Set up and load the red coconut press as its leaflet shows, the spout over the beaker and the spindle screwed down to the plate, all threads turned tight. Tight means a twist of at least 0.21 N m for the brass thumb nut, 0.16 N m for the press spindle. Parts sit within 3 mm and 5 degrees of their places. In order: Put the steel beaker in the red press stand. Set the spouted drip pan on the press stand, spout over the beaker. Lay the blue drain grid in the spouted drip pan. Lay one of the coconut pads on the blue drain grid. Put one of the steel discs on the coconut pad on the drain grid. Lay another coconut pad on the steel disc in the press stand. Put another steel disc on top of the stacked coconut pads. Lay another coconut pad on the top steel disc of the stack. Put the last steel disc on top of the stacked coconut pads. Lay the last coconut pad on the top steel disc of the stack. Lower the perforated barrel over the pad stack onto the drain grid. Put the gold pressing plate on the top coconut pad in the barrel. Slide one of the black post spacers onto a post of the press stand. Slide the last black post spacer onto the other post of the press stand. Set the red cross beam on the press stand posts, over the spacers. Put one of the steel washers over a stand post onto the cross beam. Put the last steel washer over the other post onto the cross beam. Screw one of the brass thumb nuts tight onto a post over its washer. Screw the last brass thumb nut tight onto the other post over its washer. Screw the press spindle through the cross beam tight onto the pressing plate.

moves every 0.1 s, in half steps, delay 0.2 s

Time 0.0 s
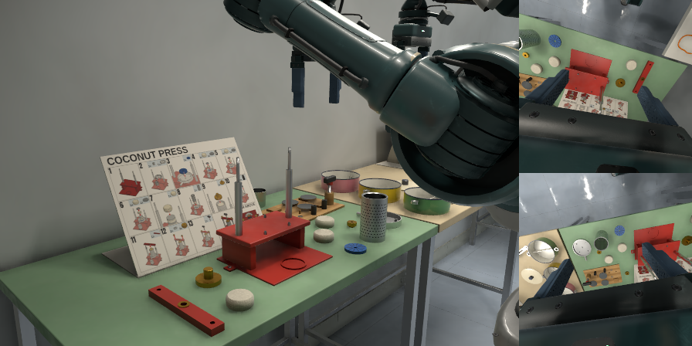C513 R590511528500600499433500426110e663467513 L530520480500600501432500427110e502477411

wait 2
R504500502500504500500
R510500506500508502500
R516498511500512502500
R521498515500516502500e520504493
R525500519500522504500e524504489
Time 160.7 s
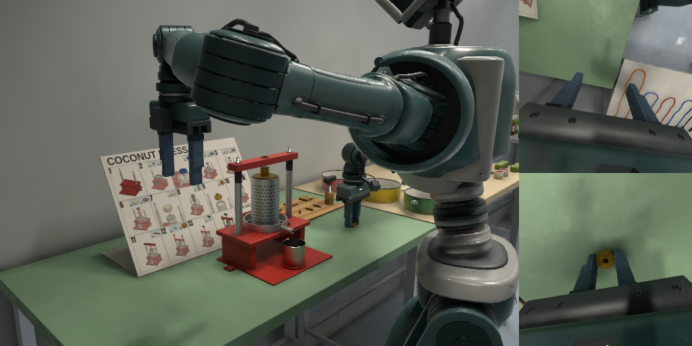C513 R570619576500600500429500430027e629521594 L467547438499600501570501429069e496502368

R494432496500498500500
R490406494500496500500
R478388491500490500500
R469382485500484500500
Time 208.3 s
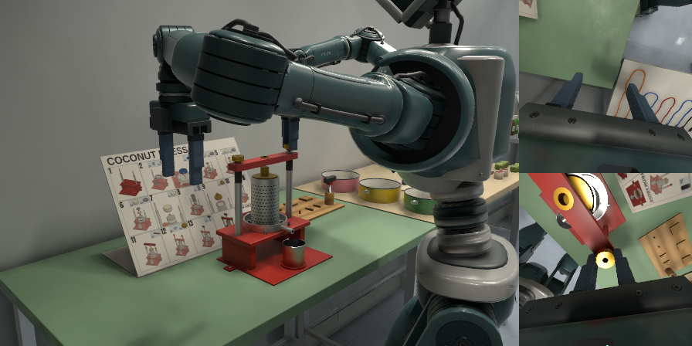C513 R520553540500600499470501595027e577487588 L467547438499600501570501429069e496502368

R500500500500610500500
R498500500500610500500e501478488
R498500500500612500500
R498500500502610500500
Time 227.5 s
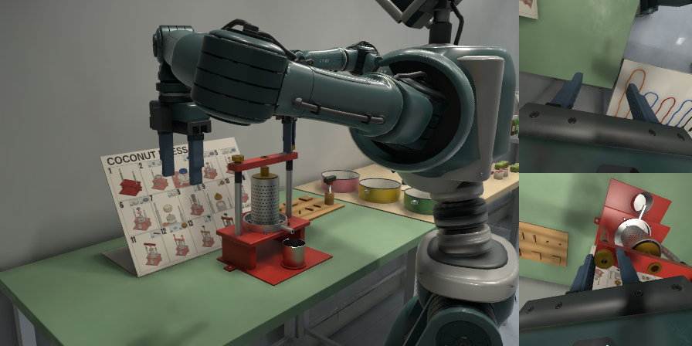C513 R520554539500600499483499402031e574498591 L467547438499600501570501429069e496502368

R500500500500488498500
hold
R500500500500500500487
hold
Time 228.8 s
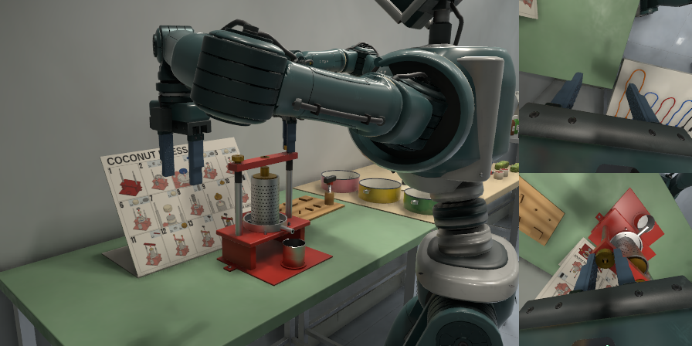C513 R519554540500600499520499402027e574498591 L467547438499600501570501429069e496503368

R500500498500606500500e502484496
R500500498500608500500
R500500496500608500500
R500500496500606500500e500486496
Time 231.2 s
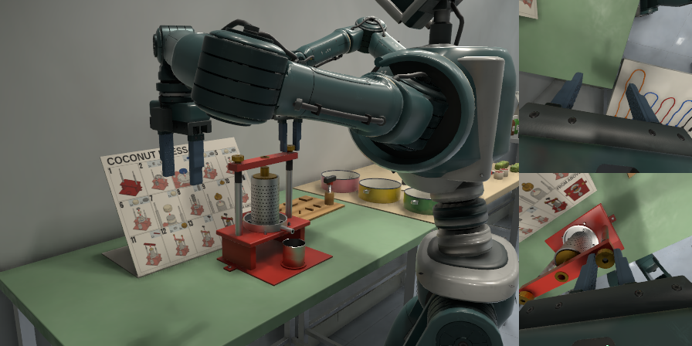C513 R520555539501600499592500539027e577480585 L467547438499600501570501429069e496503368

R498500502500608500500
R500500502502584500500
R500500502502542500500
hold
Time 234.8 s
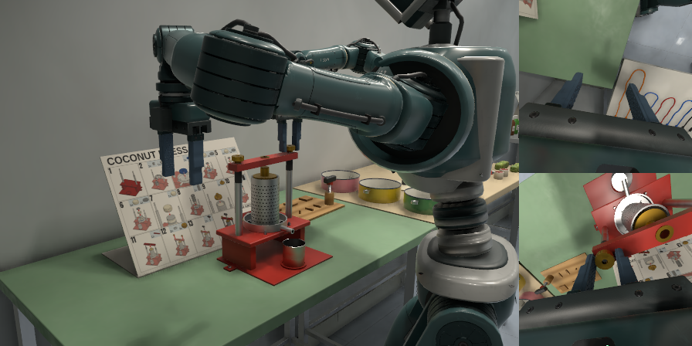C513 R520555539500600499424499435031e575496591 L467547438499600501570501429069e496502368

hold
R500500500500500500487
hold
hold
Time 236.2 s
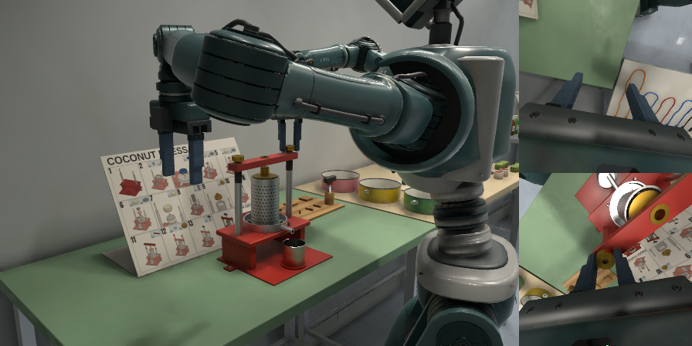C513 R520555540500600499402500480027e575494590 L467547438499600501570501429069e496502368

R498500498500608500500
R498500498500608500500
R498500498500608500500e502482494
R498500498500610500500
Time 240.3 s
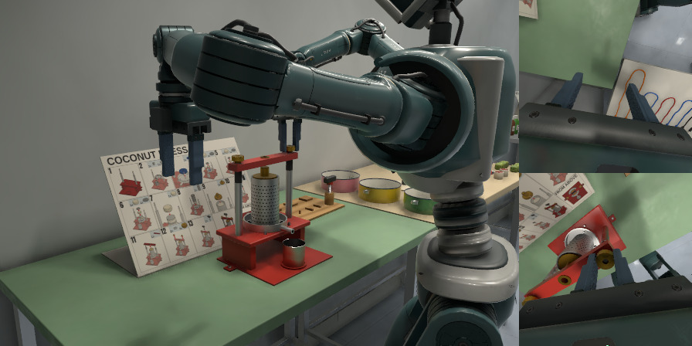C513 R520555540500600499592500540025e577482586 L467547438499600501570501429069e496503368

R500500500500508500500
hold
hold
R500500500500502500511
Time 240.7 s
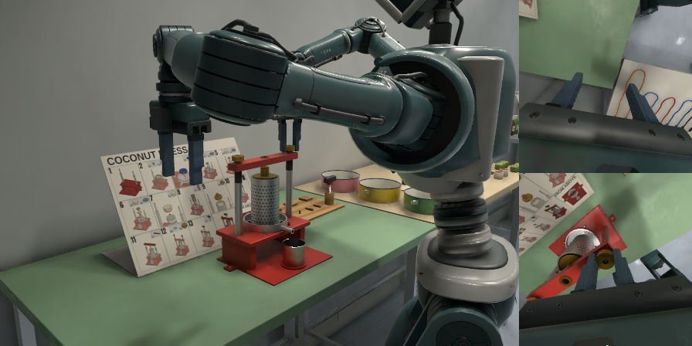C513 R520555540500600499593500537025e577481585 L467547438499600501570501429069e496503368

hold
hold
hold
R500498500
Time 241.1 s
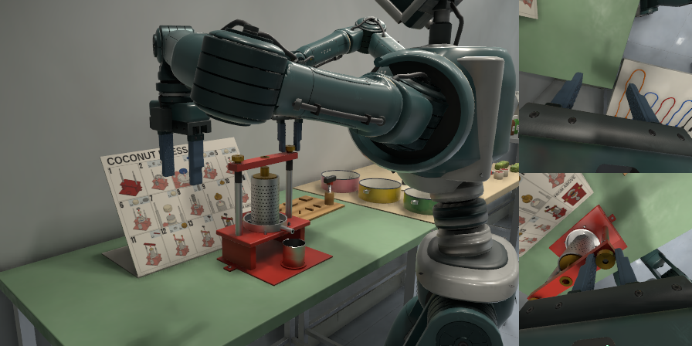C513 R520555540500600499593500536035e577481585 L467547438499600501570501429069e496503368

R500484500
R502468506
R513464529500498500500
R528470557500490500500
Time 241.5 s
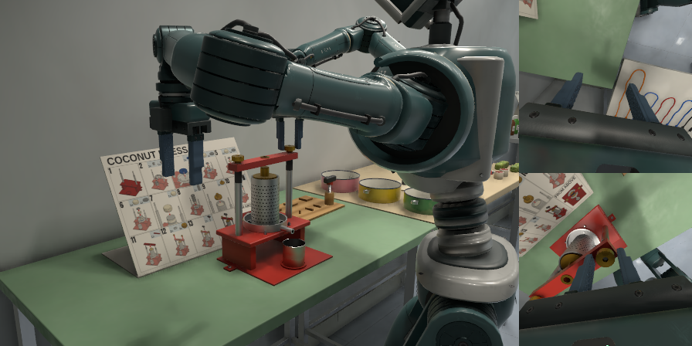C513 R520553540500600499593500536036e577480585 L467547438499600501570501429069e496503368

R540490586500466500500
R550510602500442500500
R550526602500426500500
R546532596500418500500e579558523
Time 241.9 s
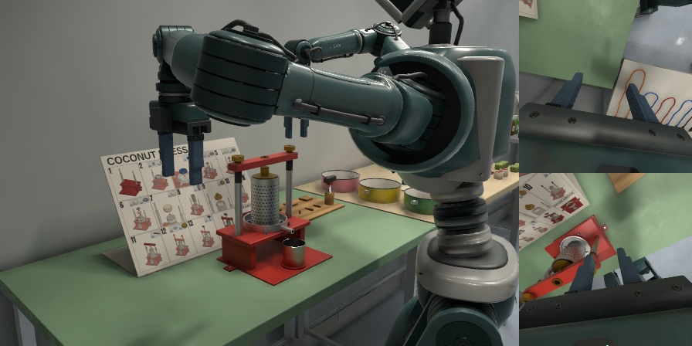C513 R526548554500600499586501552036e589484590 L467547438499600501570501429069e496503368

R542536590502414500500e569552515
R540536586502414500500
R539540582502416500500
R539542582500416500500
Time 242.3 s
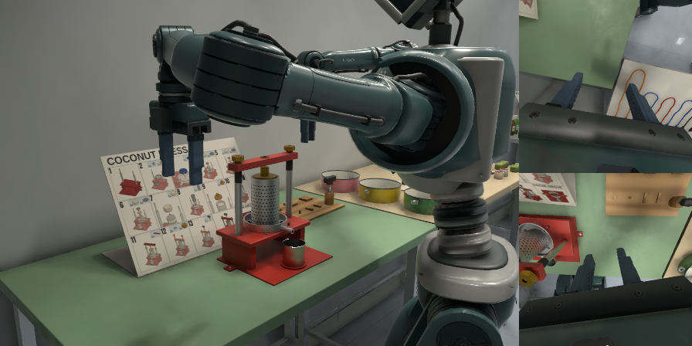C513 R536555574500600498542502591036e606497596 L467547438499600501570501429069e496503368

R539542582500414500500
R539544582502414500500
R540548586502416500500
R542554592502420500497
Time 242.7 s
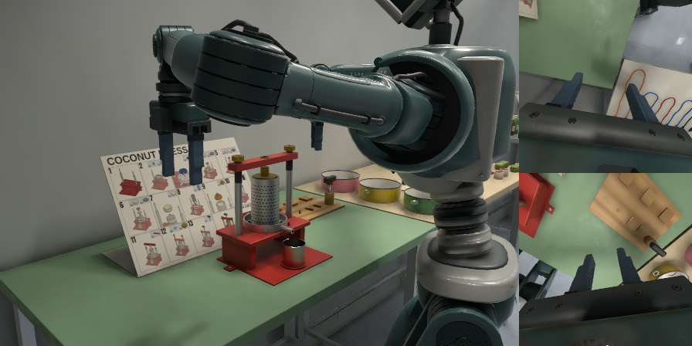C513 R544564592500600498481502598036e618508597 L467547438499600501570501429069e496503368

R544558596500432500500
R546562596500446500500
R542560590502468500500
R537558580
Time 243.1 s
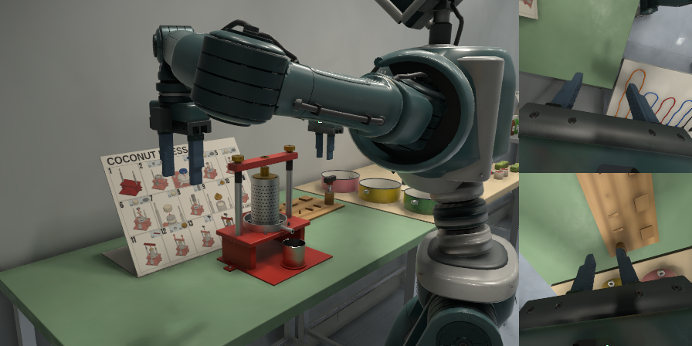C513 R553576612500600498434501575033e625514595 L467547438499600501570501429069e496503368

R522548549
R509538520
R502520504
R500506500
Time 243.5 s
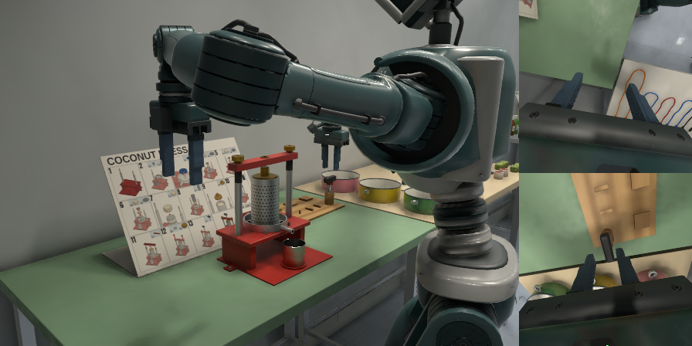C513 R560587625500600499427501569033e626516595 L467547438499600501570501429069e496503368

hold
hold
R498508500
R498518502
R498530502
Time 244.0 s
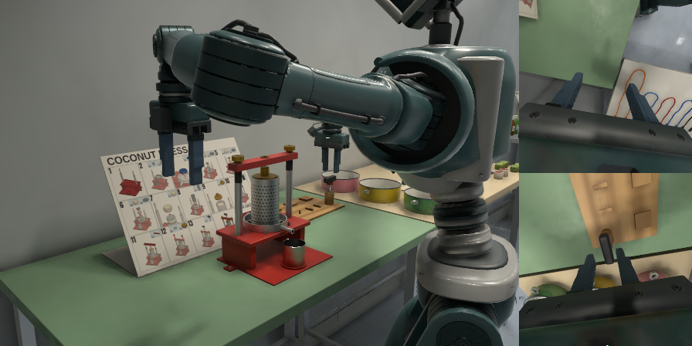C513 R560589626500600499427500569033e626516595 L467547438499600501570501429069e496503368

R498536502498500502500
R500532500
R502522500
R500512500
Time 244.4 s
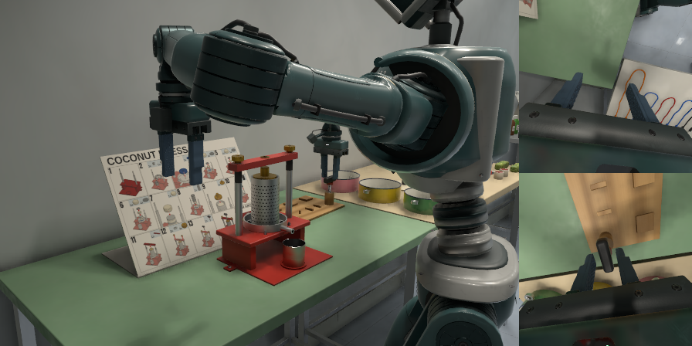C513 R560596626499600499427500569033e624516596 L467547438499600501570501429069e496503368

hold
hold
R500498500502500500476
hold
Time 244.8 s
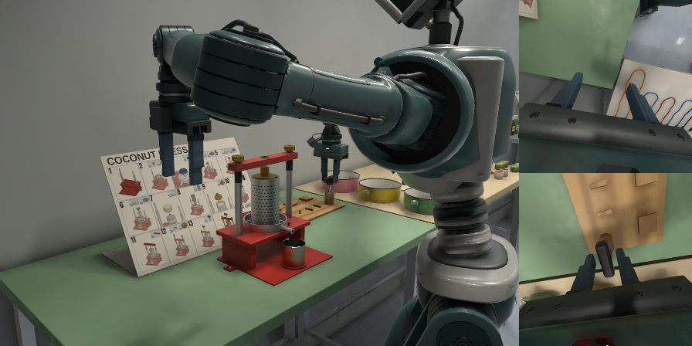C513 R560598626499600499427500569033e623516596 L467547438499600501570501429069e496503368

hold
hold
hold
hold
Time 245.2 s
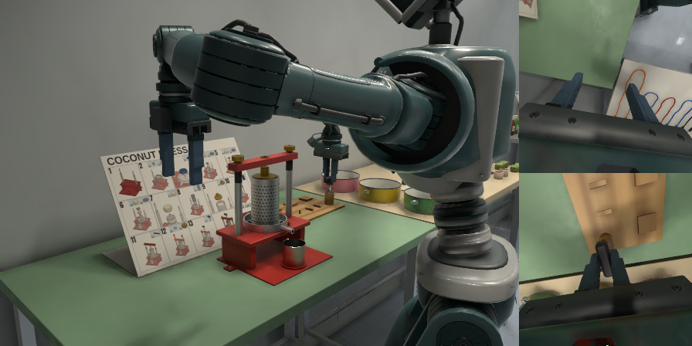C513 R560598626499600499427500569017e623516596 L467547438499600501570501429069e496503368

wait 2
R500484500
R500466500
R500446498
R496434492
R483430469498496500500
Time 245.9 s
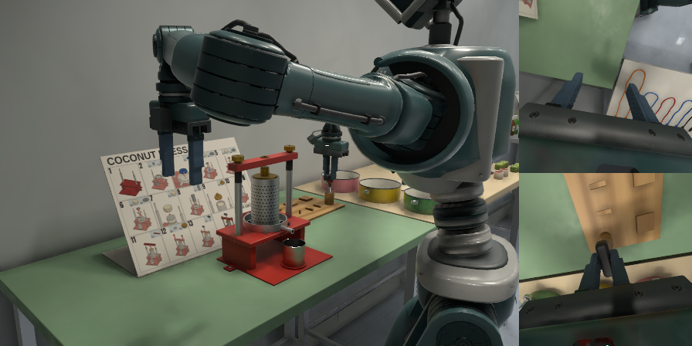C513 R560594626499600499427500569017e625516595 L467547438499600501570501429069e496503368

R468432443498490500500
R457430422500472500500
R452426412500454500500
R450426410500438500500
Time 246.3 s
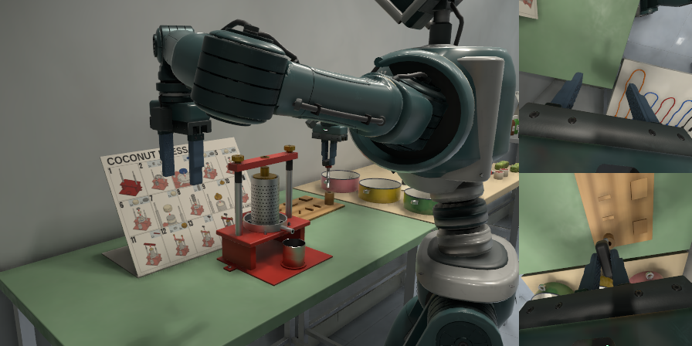C513 R556580620499600499425500566017e627516595 L467547438499600501570501429069e496503368

R450428410500428500500
R452430412500422500500
R452432414498420500500
R454434414498416500500
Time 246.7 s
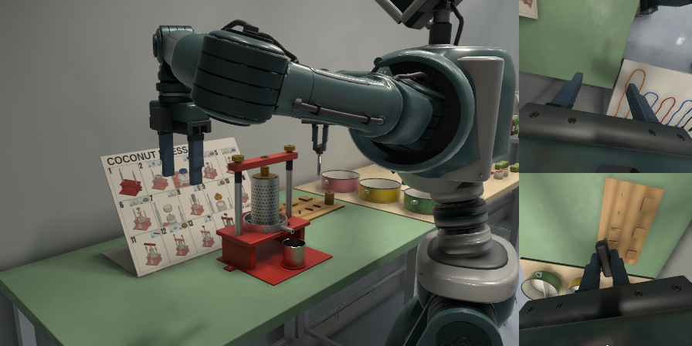C513 R546565601499600499404499529017e621512596 L467547438499600501570501429069e496503368

R455436418500418500500
R455438418500418500500
R454440416500416500500
R452440416500416500500e426454489
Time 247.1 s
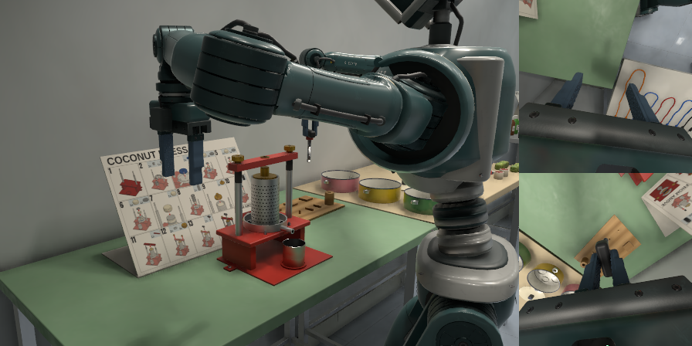C513 R536550582499600499405499469017e609505597 L467547438499600500570501429069e496503368

R450438412500418500500e421448481
R450440410500422500500e419452475
R448440404500422500500e417454468
R446442402500430500500e412454458
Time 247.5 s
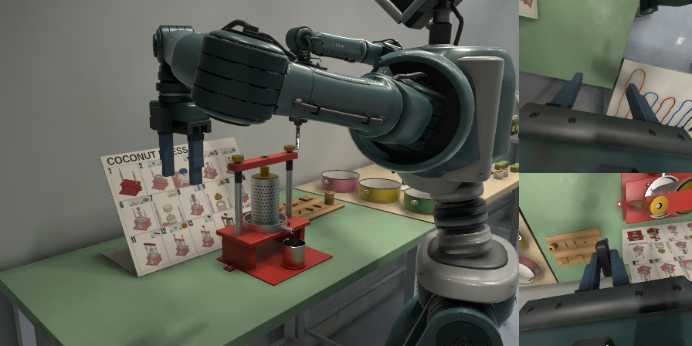C513 R526537564500600499441499419017e593495595 L467547438499600500570501429069e496503368

R444448400500442502500e412460452
R442458395498458502500e412464444
R446476400498476500500e418470441
R455508418e434486449
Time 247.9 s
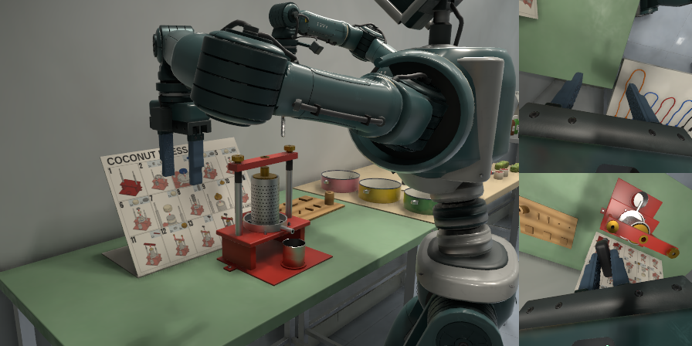C513 R515525543500600499489499401017e574485586 L467547438499600501570501429069e496503368

R466536441
R481546469
R494540492
R500524500
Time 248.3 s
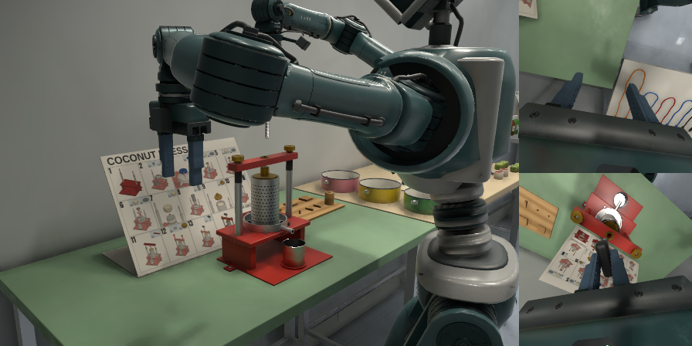C513 R505525525501600499500499400017e560482576 L467547438499600501570501429069e496503368

hold
R500500500
hold
hold
hold
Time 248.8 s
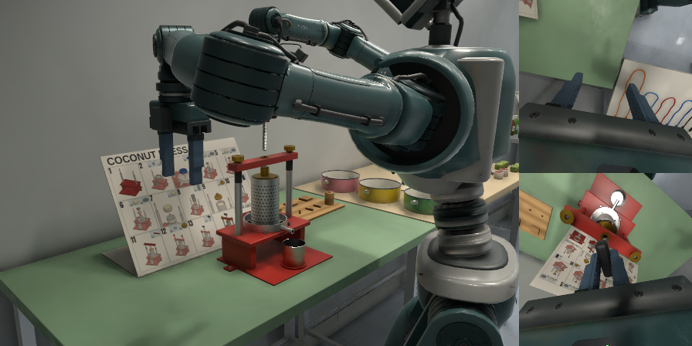C513 R504531524500600498500498400017e558484576 L467547438499600501570501429069e496503368

R500508500
R502518502
R502522502
R500516500500506500500
R500508500500544500500
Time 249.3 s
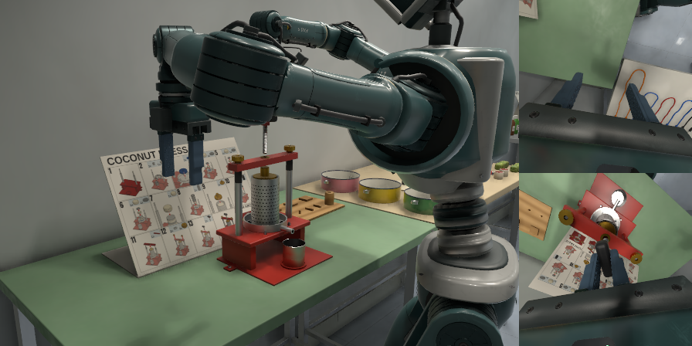C513 R504534524500600498500498400017e558485576 L467547438499600501570501429069e496503368

R500504500500584500500e508478494
R502500500500604500500
R502500500500606500500
R502500500500606500500e508476490
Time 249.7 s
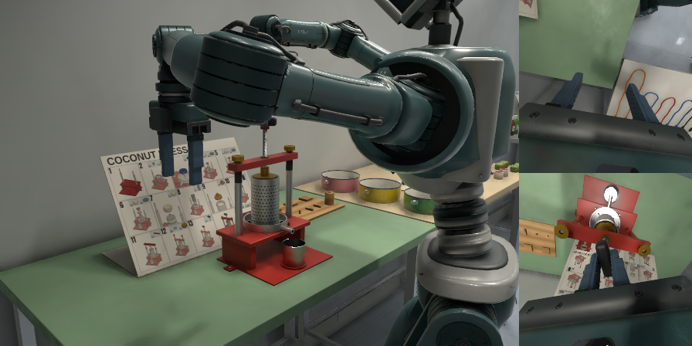C513 R504535524500600498460499408017e559484576 L467547438499600501570501429069e496503368

R502500500500606498500
R502500502500608498500
R502500502500608500500e511472486
R502500502500606500500
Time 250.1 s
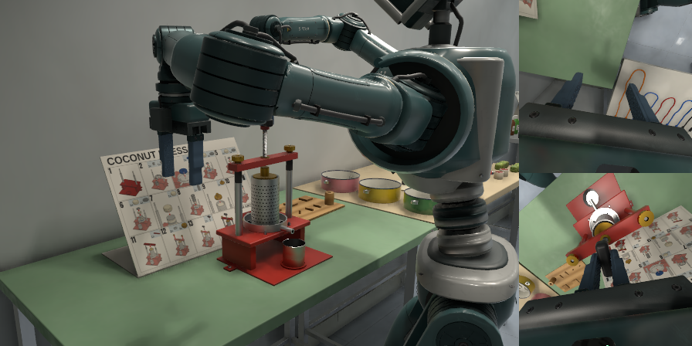C513 R504535524500600499407500464017e560479574 L467547438499600501570501429069e496503368

R502500502500606500500
R502500502500608500500e511470484
R502500502500608500500
R502500504500610500500e513468481
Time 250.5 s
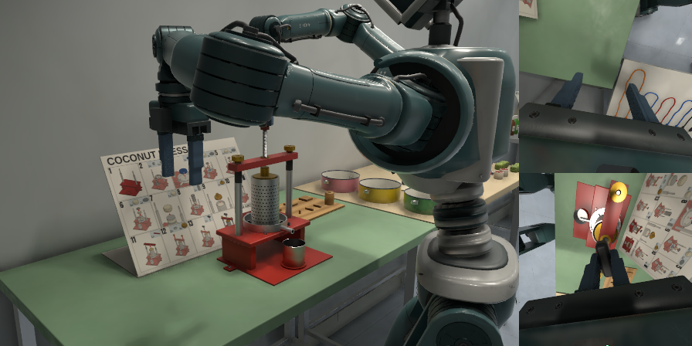C513 R504536523500600499408500540017e562474571 L467547438499600501570501429069e496503368

R502500504500608500500
R504500504500608500500
R504500504500606500500e513468475
R504500504500608500500
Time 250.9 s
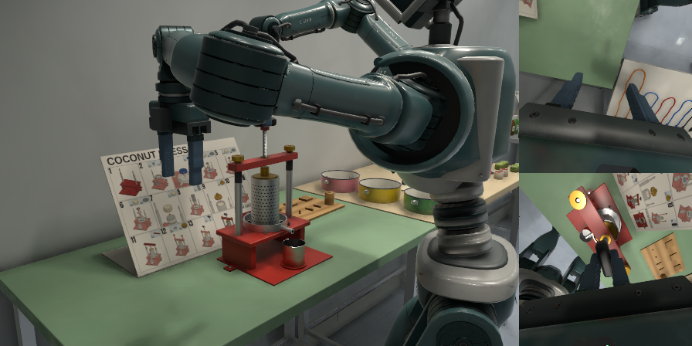C513 R504536524500600499465501594017e564468567 L467547438499600501570501429069e496503368

R504500504500608500500
R504500504500608500500e509482480
R504500504500608500500e504492492
R504500504500608500500e502498498
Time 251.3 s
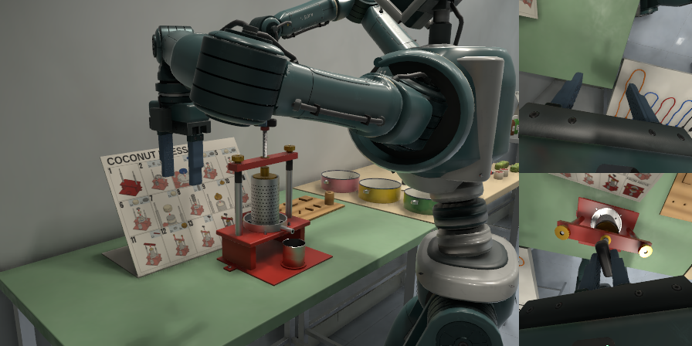C513 R504536524500600499541501591017e566462562 L467547438499600501570501429069e496503368

R504500504500608500500e502498500
R504500502500608500500e502502504
R504500502500608500500e502498498
R504500502500608500500e504496496
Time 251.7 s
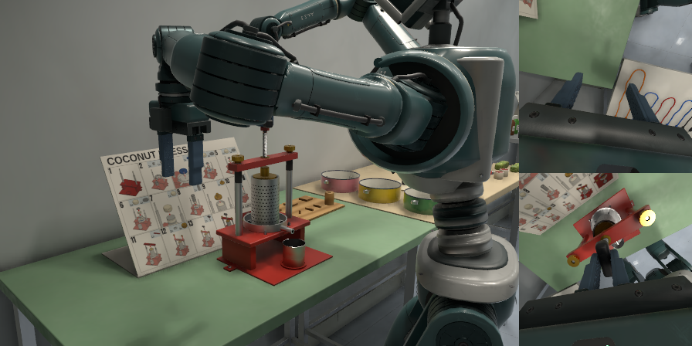C513 R504536524500600499594501535017e567460561 L467547438499600501570501429069e496503368

R504500502500600500500
R504500502500564500500
R504498502500524500500
hold
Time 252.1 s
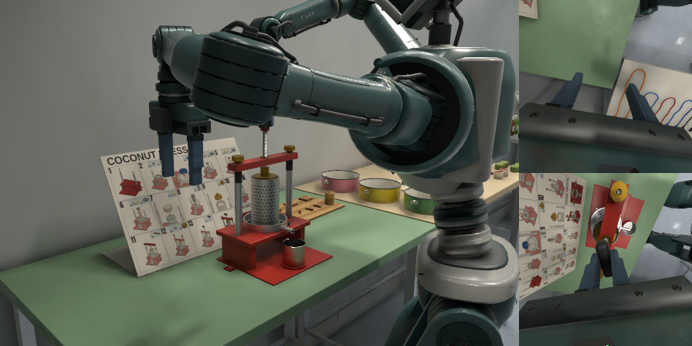C513 R504536524500600499593500463017e567459559 L467547438499600501570501429069e496503368

hold
R502500500
hold
hold
hold
R500500500500500500500
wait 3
R500500500500500500524
hold
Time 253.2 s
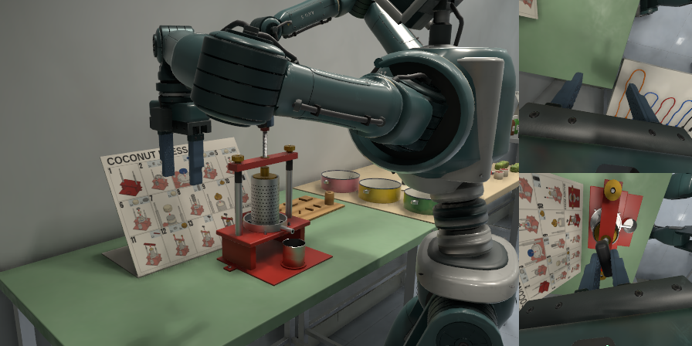C513 R504536524500600499591500458017e567459558 L467547438499600501570501429069e496503368

hold
hold
hold
hold
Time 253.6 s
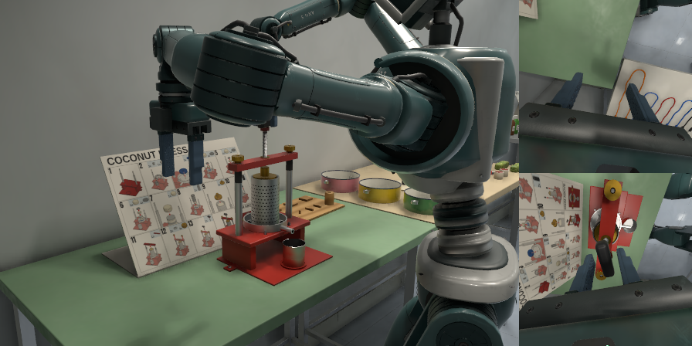C513 R504536524500600499591499458040e567459558 L467547438499600501570501429069e496503368

R500500500500490500516
R502500500500452500500
R502500500500414500531
R500500500500396500500
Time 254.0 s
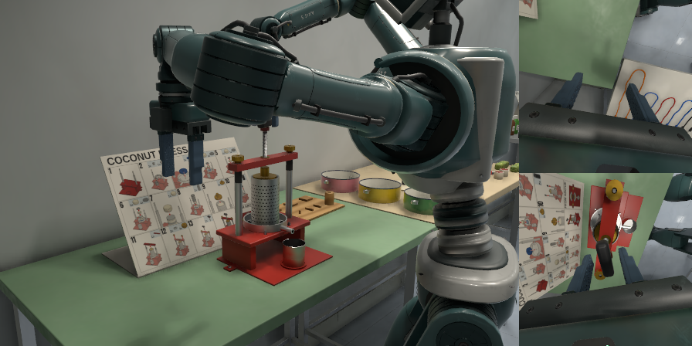C513 R504536524500600499594500465045e567459558 L467547438499600501570501429069e496503368

R498500498500392500500
R498500498500392500500
R498500498500394500500
R500500498500394500500e489526518
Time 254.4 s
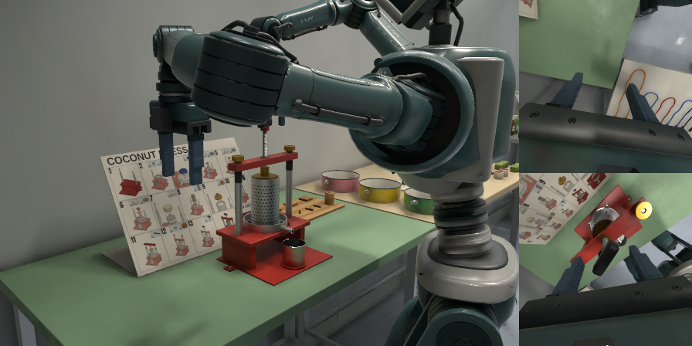C513 R504536524500600499592501538072e565465565 L467547438499600501570501429069e496503368

R500500500500394500500
R500500500500392500500
R500502500500394500500
R500502500500394500500e491524514
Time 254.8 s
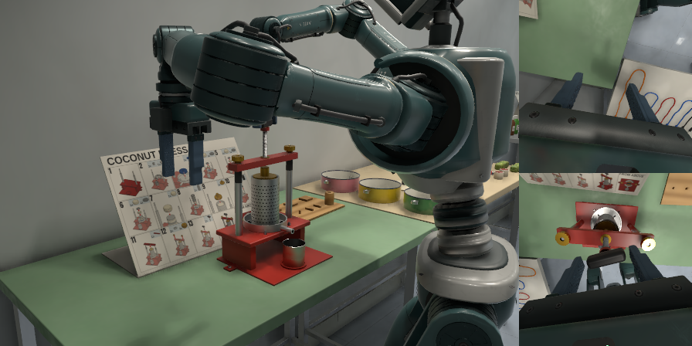C513 R504536523500600499538501592072e563471569 L467547438499600501570501429069e496503368

R500500498500394500500
R500498498500394500500
R500500500500394500500
R500502500500394500500e492522510
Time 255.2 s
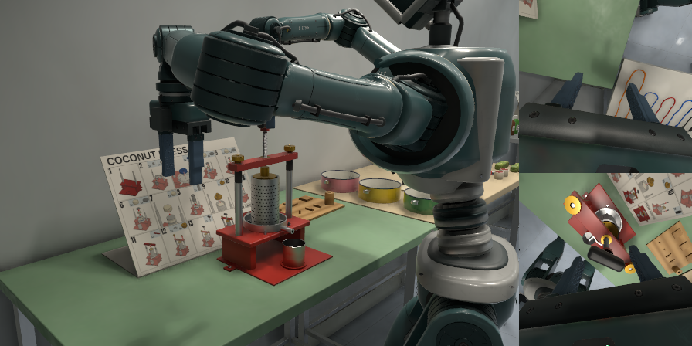C513 R504536523500600499461501592072e561477573 L467547438499600501570501429069e496503368

R500500500500394500500
R500500500500394500500
R500502500500394500500
R500500500500394500500e494518506
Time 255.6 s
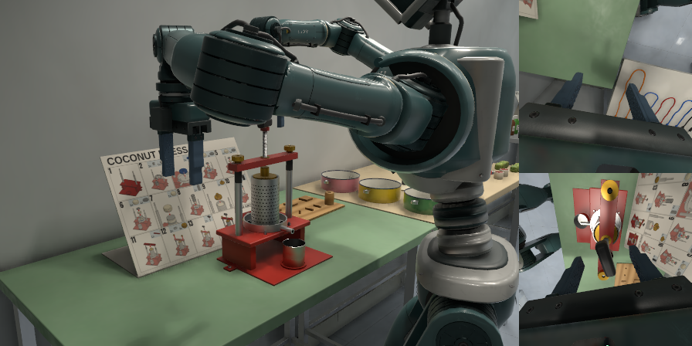C513 R504536523500600499408501539072e559482575 L467547438499600501570501429069e496503368

R500500500500394500500
R500500500500392500500
R500500500500392500496
R500500500500394500500e494516502
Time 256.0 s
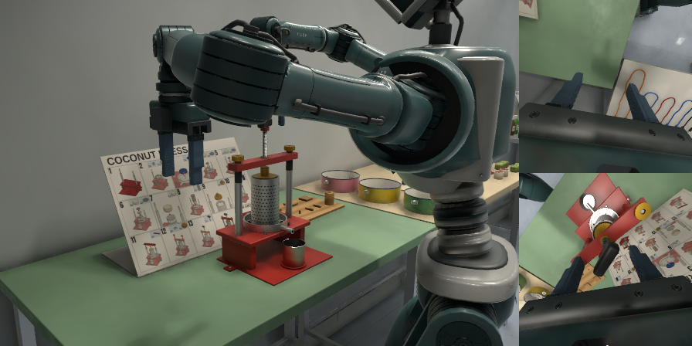C513 R504536523500600499408500462072e557487577 L467547438499600501570501429069e496503368

R500500498500402500500
R500500498500442500500
R500500500500480500500
hold
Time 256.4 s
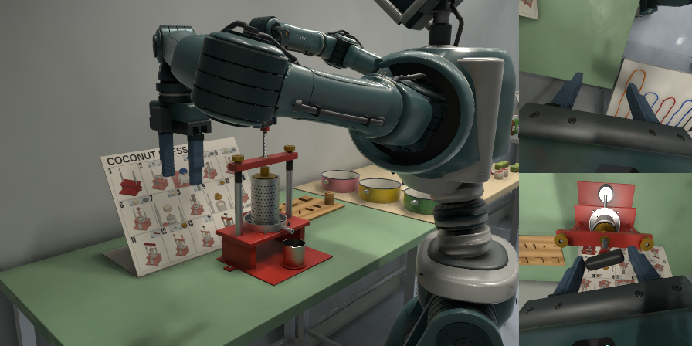C513 R504536523500600499456499410068e556491577 L467547438499600501570501429069e496503368

R500500500500500500480
hold
hold
hold
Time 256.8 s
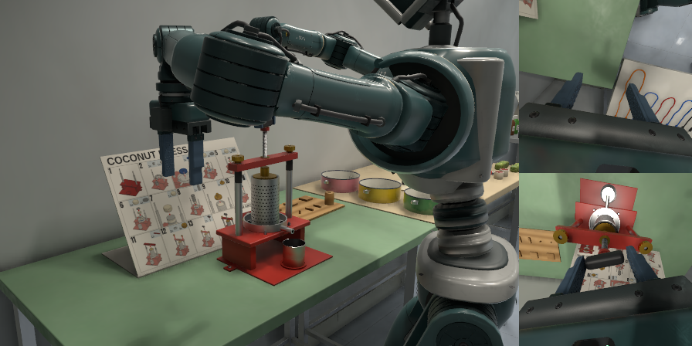C513 R504536524501600499459499409060e555492577 L467547438499600501570501429069e496503368

R498500498500512502500
R498500498500552502500
R498500498500592500500e506480496
R498500498500610500500
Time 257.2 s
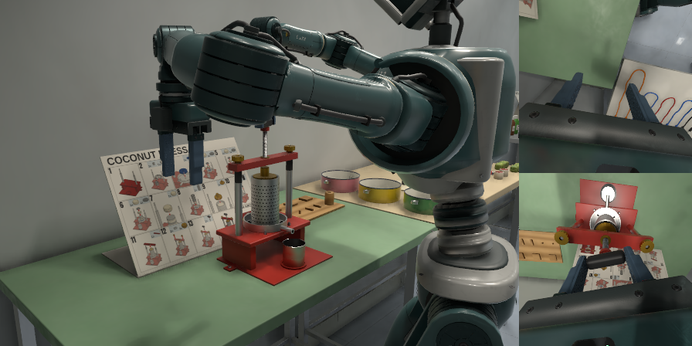C513 R504536524500600499452499412057e555492577 L467547438499600501570501429069e496503368

R498500498500612500500
R498500498500612500500
R500500498500612500500e510472492
R500500498500614500500
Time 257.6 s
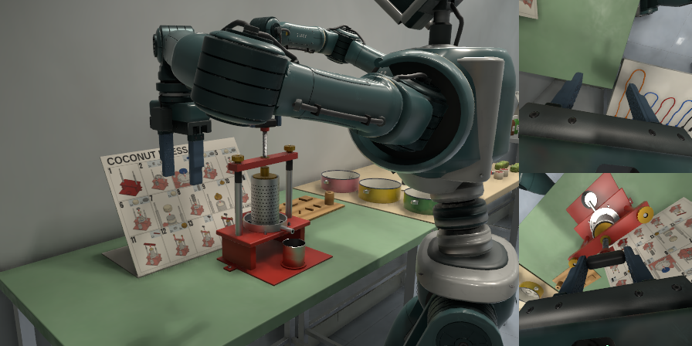C513 R504536524501600499404500472057e557488577 L467547438499600501570501429069e496503368

R500500498500614500500
R500500500500612500500
R500500500500612500500e510472490
R502500498500612500500
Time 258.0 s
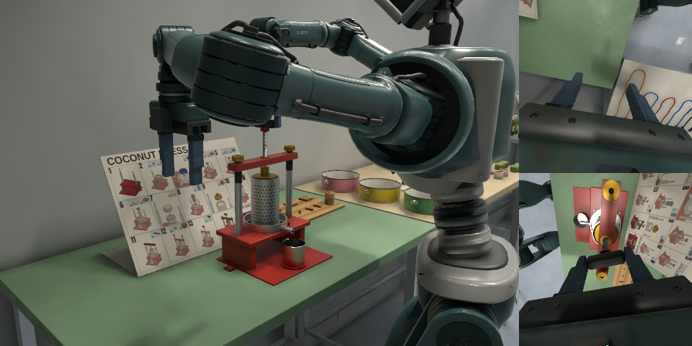C513 R504537524500600499415501553057e558483575 L467547438499600501570501429069e496503368

R502500498500614500500
R502500498500612500500
R502500498500612500500e511470484
R502500498500612500500
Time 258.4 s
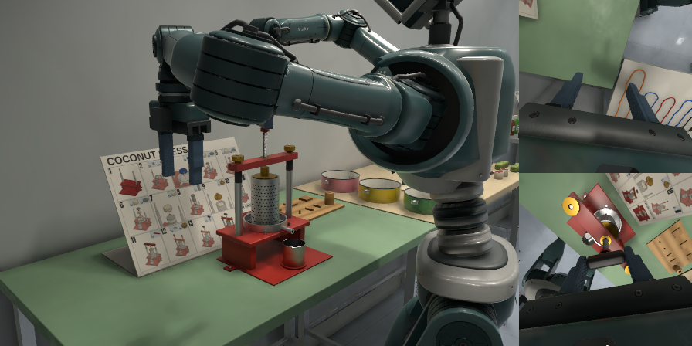C513 R504537524500600499482501598057e560477573 L467547438499600500570501429069e496503368

R502500498500614500500
R502500498500614500500e513468479
R502500498500612500500
R502500498500612500500
